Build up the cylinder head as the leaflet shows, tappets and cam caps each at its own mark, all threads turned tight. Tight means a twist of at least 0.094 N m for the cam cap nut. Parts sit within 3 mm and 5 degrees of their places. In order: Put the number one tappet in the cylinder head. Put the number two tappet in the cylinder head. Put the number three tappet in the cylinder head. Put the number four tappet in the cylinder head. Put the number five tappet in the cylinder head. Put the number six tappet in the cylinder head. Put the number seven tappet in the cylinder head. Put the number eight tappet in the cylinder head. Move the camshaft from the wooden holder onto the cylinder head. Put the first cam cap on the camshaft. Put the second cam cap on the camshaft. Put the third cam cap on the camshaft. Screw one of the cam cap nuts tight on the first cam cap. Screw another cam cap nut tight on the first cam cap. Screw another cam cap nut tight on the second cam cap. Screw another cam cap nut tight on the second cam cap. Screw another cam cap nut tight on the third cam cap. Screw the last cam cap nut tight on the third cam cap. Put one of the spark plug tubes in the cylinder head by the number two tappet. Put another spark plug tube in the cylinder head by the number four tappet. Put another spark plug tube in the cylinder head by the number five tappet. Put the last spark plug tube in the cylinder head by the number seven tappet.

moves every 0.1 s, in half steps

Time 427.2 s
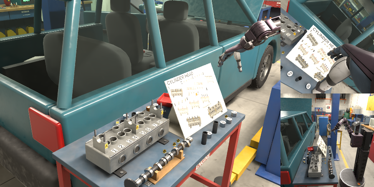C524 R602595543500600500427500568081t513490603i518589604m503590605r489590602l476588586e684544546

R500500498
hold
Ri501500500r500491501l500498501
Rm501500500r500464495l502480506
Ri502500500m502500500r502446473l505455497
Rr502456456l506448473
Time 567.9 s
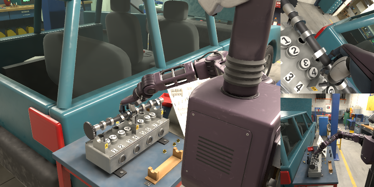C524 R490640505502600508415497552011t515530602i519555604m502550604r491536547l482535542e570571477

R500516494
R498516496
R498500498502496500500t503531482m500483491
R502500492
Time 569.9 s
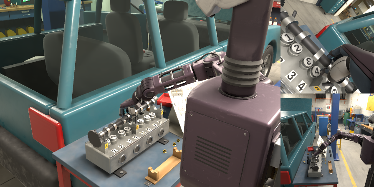C524 R489642505503600508414498550007t515530603i520551605m503548604r491536547l482535542e569571477

R500446494
R500446496
R500456496
R500466494
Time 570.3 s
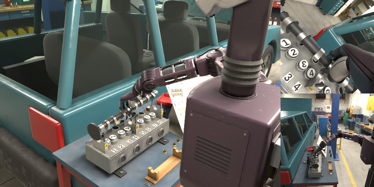C524 R489635505503600508414498550006t514531603i520552605m503547604r491536547l482535542e571568477

hold
hold
hold
R500490496
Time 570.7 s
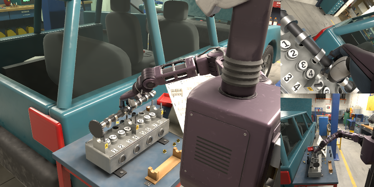C524 R489634505503600508414498550006t513531603i520551605m503548604r491536547l482535542e571568477

R500490496502502500500
R502494496
R502496496504504498500
R502498496t505533479m501482488
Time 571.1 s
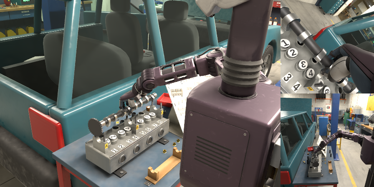C524 R489635506504600509414499551006t513531603i519551605m503547605r491536547l482535542e571569477

R502498496504504498500
R502498496504504498500
R502498494
R500494494502502500500
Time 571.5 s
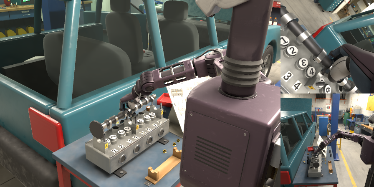C524 R490637506505599510416499553006t513531603i520551604m503548605r491536547l482535542e570570477

R500492494502502500500
hold
hold
hold
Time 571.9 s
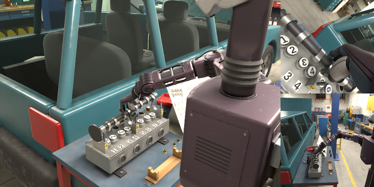C524 R490638506506599510416499554006t513531603i520551605m503547604r491536547l482535542e569570477

hold
R500486496502502502500
Rt506533480i497481492
R500488494500504502500
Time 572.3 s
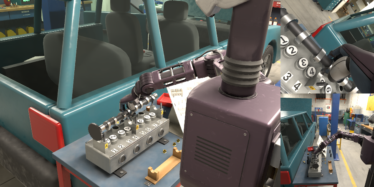C524 R490638506505599511416499555006t514531603i520551605m503547604r491536547l482535542e569570477

R502488494500504500500
R502488494500506500500
R500486494502506500500
hold
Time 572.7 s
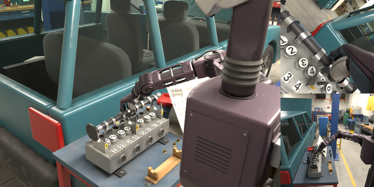C524 R490638506506599510418499558006t514532603i519552605m502547604r491536547l482535542e569570477

R500486494502504500500
R500486494500504500500
R500486494500506502500
R502488494500506502500
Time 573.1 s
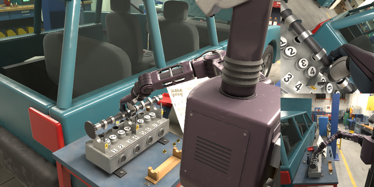C524 R489638506506599509420499560006t515532603i518552605m502547604r491536547l482535542e569570477

R502488494
hold
R500484496502502500500
hold
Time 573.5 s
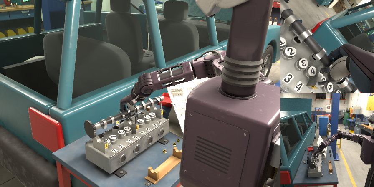C524 R490638506506599509421499562006t515532603i518552605m502547604r491536547l482535542e569571477

R500486494
hold
hold
Rt503531480i498479491
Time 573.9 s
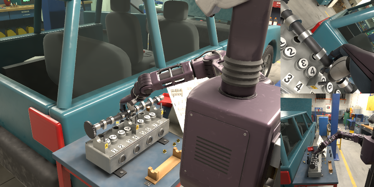C524 R490638506506599509422499562006t515532603i518553605m502547604r491536547l482535542e568571477

hold
hold
R500490494500496502500t503533480i494483493
R500494494
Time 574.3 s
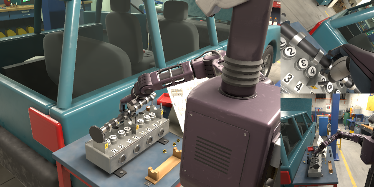C524 R489639506506599509421499561006t513530603i523548604m505548604r491536547l482535542e568571477

R502498496498496504500
R502498496500496502500
R502496494500494502500
R500494492500494502500i495481492
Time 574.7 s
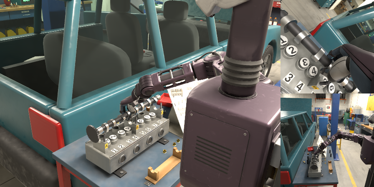C524 R490640506505600508420499559006t515531603i521551605m504547604r491536547l482535542e569572477

R502496492500494502500
R502496494500494502500e502492500
R502496494500494502500
R500496496500494502500t504533479m500483490
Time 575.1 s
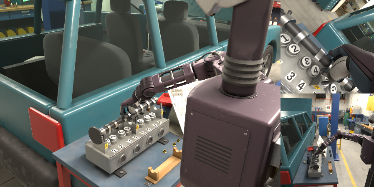C524 R490642506504600508417499556005t515531603i522550605m504547604r491536547l482535542e569571477

R500498494500494502500
R502496494
R502494494500496502500
R502494494
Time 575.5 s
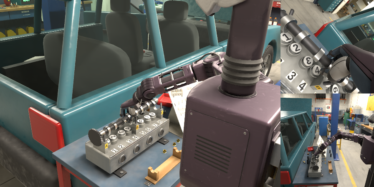C524 R490644506502600507416498554005t515531603i522550605m504547603r491536547l482535542e569572477

R500500494
R500504494
R500506494
R502506494
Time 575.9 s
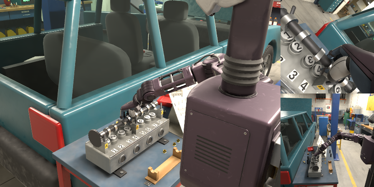C524 R490647505502600507416498554005t515531603i522550605m504546604r491536547l482535542e568574477

R502504494
R500504494
R500508494
R502510494t502533479m500486491
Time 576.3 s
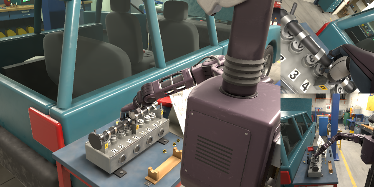C524 R490649505501600507416497554004t516531603i522550604m504545603r491536547l482535542e568575477

hold
hold
hold
R502484494m500487493
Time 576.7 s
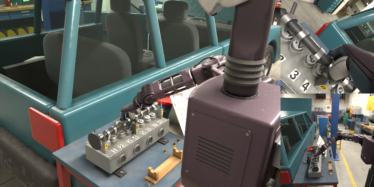C524 R490649505501600508416497554004t516531603i522550604m504545602r491536547l482535542e568575476

R502460496
R500442496
R500432494t503533479m501486491
R502438490
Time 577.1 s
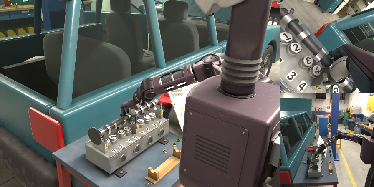C524 R490644506502600507416498554004t515531603i521550604m503545603r491536547l482535542e570572477

R500444494
R498448496
R498450498
R500462494
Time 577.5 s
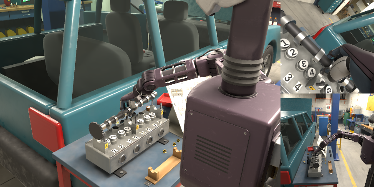C524 R490635506502600507415498553004t514531603i521549604m503545603r491536547l482535542e571569477

Re498490500
hold
hold
hold
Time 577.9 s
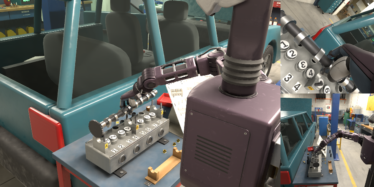C524 R490634505502600507415498553004t514531603i521549604m503545603r491536547l482535542e572568477

hold
R502488494
R502490496502502500500
R502492496500504500500
R500494496
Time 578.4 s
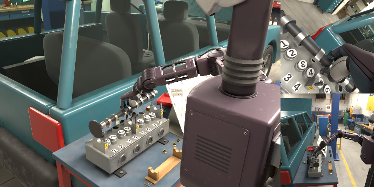C524 R490635506502600507416498554004t514531603i521549604m503545603r491536547l482535542e571569477

R500494496500504502500
R500496496502504502500
R500496496502506500500
R500496494500506500500
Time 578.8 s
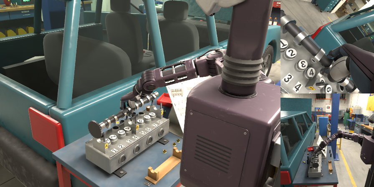C524 R490636506502600506417498556004t514531603i521549604m503545603r491536547l482535542e571569477

R500496494500506500500
R500496496
R500496496502504502500
R500494496
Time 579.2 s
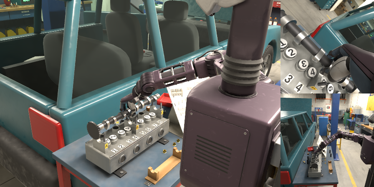C524 R490638506503600506419499559004t514531603i521549604m503545603r491536547l482535542e570570477

R500492494500504500500
R500490494500502500500
hold
hold
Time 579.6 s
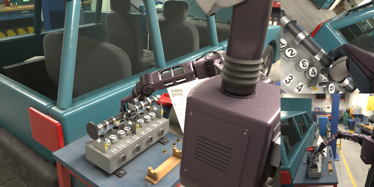C524 R489639506502600506420498560004t514531603i521549604m503545603r491536547l482535542e570571477

hold
R502506494t505534478m501486492e496498500
R502524494
R502530494
